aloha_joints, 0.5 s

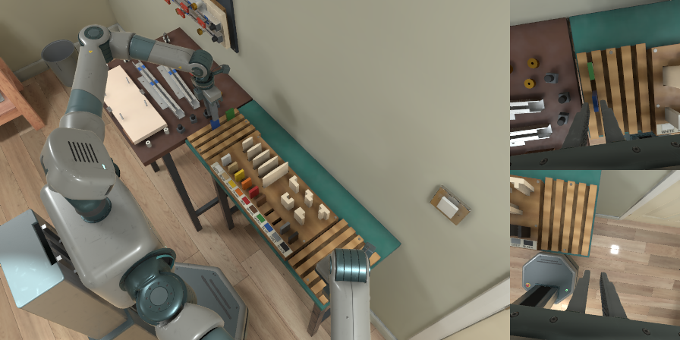R joints 94 82 -81 130 -81 99 -131, 407 -432 168, 0 0 -100, -1 -100 0, 21. L joints 101 62 -109 112 -89 79 -131, 542 374 62, 1 0 -100, 0 -100 0, 23. Torso joints 720. Base. Camera 144 -550 1200, 28 46 -84, 80 -60 -6
[1.757, 1.082, -1.910, 1.957, -1.562, 1.372, -2.286, 0.18, 1.642, 1.433, -1.413, 2.269, -1.418, 1.736, -2.285, 0.16, 0.720, 0.000, 0.000, 0.000]

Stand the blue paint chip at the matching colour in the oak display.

[1.742, 1.075, -1.936, 1.953, -1.581, 1.336, -2.280, 0.18, 1.640, 1.433, -1.414, 2.269, -1.421, 1.733, -2.286, 0.16, 0.721, 0.000, 0.000, 0.000]
